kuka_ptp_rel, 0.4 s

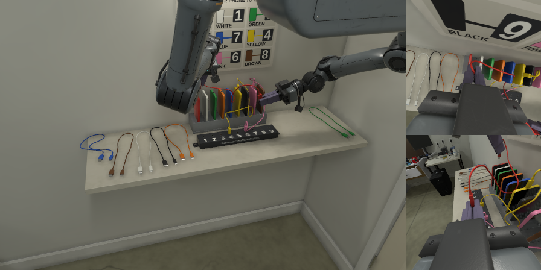R joints 14 27 -34 64 -62 21 -7, 406 -79 964, 8 95 -32, 100 -9 0, 7. L joints 9 12 -30 93 1 -69 32, 545 132 1005, 50 0 -87, 0 -100 0, 6. Torso joints 748. Base. Camera -553 434 1514, 80 -23 -56, -27 -96 1

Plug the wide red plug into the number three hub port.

R: GRIP(0.0)
L: PTP_REL {A1 -0.62, A2 -0.26, A3 1.59, A4 -2.81, A5 -1.35, A6 3.70, A7 -0.51}
L: GRIP(0.4)
